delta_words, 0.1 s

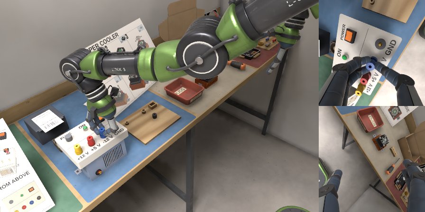R 364 486 887, -44 81 39, -21 -51 83, 126, tips 0 -75 146, 12 74 147, -12 74 147. L -219 559 585, -20 97 12, 85 23 -47, 6, tips 0 13 144, 12 -11 146, -12 -10 146. Base. Camera 703, -4 63 78, 100 7 0

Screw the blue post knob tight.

R right 0i500500500m500500500 L left 1 up 1 near 2 cw 37 close 6t500489495i500507497m500508497 B500500500
